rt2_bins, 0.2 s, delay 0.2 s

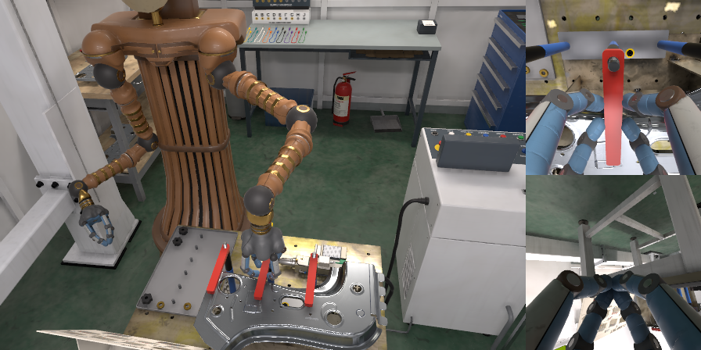R 467 -279 -6, 58 58 -58, -7 74 67, 6, tips 0 -14 178, 11 -2 178, 1 11 178, -10 -1 179. L 784 483 279, 2 0 -100, -64 77 -1, 34, tips 0 28 178, 26 -3 178, 3 -26 178, -27 2 178. Base. Camera 1513 615 1233, -78 -12 -62, -12 99 -5

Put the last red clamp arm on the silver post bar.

0 128 128 128 128 128 128 255 128 128 128 128 128 128 128 128 128 128 128 128 125 115 150 128 128 149 201 128 129 128 129 128 128 128 126 128 126 128 128 128 128 128
